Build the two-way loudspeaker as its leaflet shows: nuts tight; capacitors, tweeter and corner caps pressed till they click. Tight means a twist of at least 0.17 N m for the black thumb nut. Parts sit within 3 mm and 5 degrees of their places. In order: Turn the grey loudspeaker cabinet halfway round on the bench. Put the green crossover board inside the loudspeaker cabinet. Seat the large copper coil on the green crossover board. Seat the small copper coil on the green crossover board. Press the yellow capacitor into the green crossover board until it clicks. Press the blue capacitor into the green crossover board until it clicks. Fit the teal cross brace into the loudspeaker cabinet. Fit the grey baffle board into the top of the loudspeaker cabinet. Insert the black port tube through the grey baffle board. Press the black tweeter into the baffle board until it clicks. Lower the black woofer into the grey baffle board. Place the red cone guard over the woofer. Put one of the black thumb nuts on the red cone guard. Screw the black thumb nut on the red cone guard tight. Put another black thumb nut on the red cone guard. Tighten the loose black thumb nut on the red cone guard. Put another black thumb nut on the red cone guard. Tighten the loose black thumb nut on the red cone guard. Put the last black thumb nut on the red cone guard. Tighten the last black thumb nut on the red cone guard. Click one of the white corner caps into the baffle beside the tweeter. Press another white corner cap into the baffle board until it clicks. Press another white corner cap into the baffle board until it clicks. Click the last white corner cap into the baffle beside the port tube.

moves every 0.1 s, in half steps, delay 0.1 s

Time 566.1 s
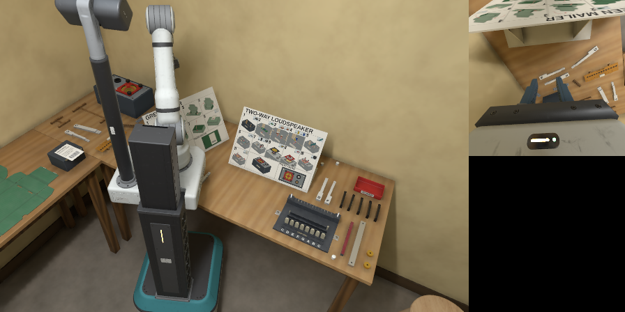C543 R427731624500600500426500433038e439621548

R502498499
hold
hold
hold
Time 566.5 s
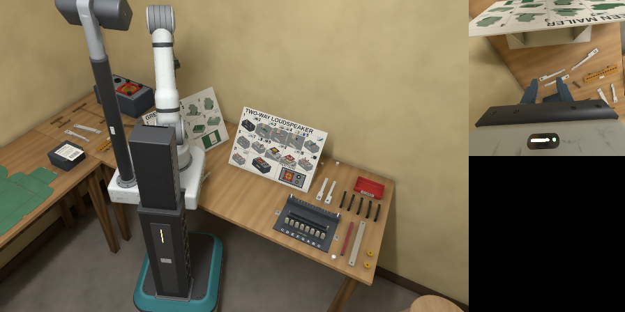C543 R428731624500600500426500433038e439620548

hold
B497500496
B492500488
B486500476
B480500463
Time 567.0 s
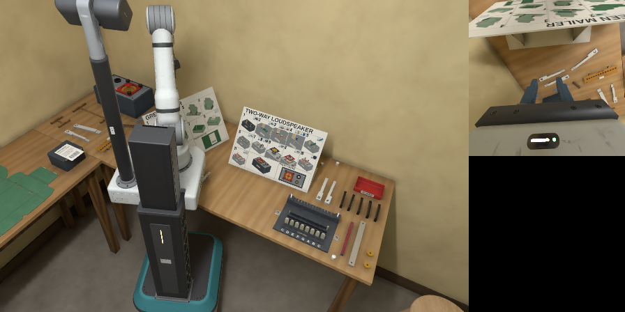C543 R428731622501600500426500433038e439621545

B474500451
R503500500 B468501439
B462501426
B457501415
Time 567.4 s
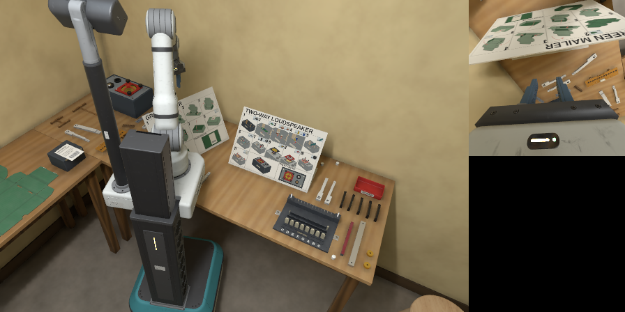C543 R438731612501600500420500440038e442621533

R502500499 B454502404
B451502393
R503500500 B448504382
B445505373
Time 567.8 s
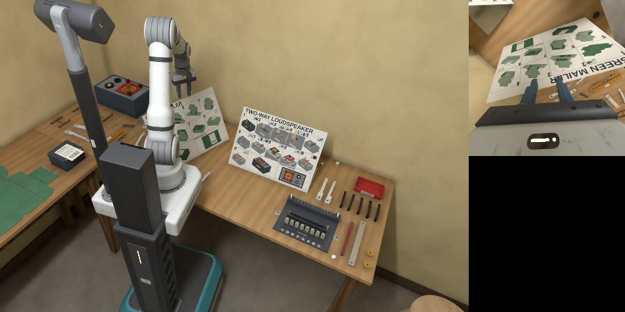C543 R454731593500600500411500454038e444621513

R498498497500502500500 B444504371
B443504368
B442507362
B442508361
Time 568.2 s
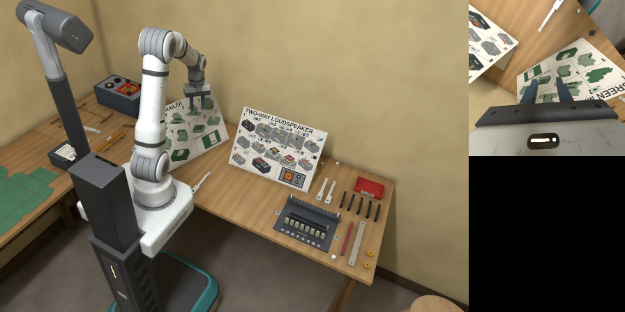C543 R472731565500600500403500477038e444621489

R497498500 B445505369
B446506370
R506502501 B444510374
B448507389
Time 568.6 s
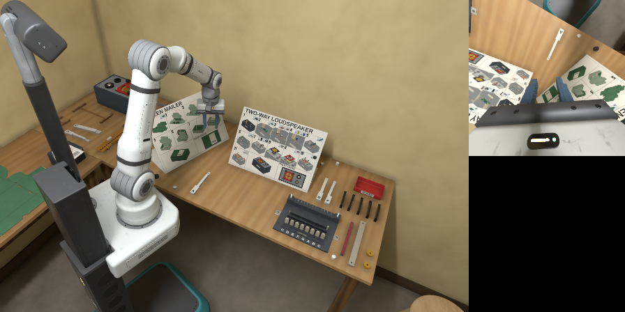C543 R487731531500600500400500504038e439621466

B455501401
R512504499 B458504402
B461507411
B468504423
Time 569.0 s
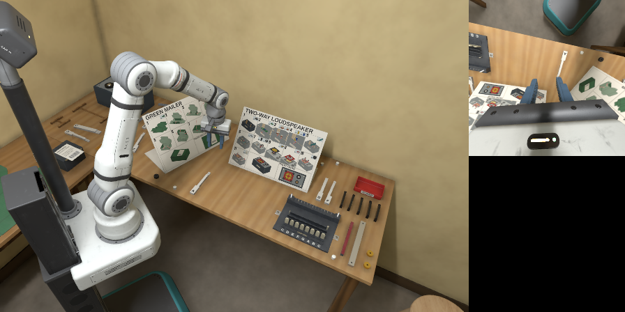C543 R490731503500600500403500524038e431621450

R503502500500498500500 B474502433
B479504444
B485504457
R495498506 B492503471
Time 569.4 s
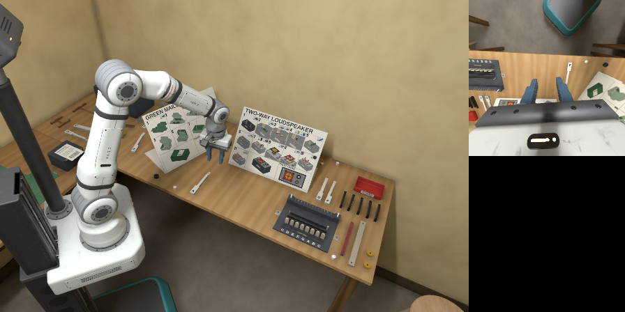C543 R489731486500600500406500535038e427620441

B497503482
B499503495
B500503505
B500503515
